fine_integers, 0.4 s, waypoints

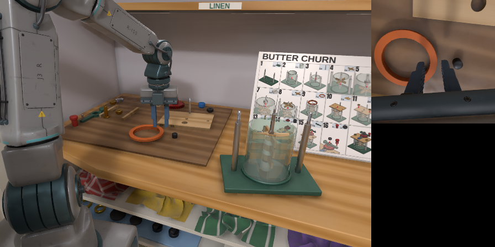R 449 -116 55, 0 0 -100, 15 -99 0, 26. Base. Camera -259 -333 390, 89 17 -42, 19 -98 0
44934,-11565,5490,31291,2424,-63,2596,0,0,0

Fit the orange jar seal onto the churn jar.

45103,-11600,2459,31293,2426,-53,2596,15,3,-3
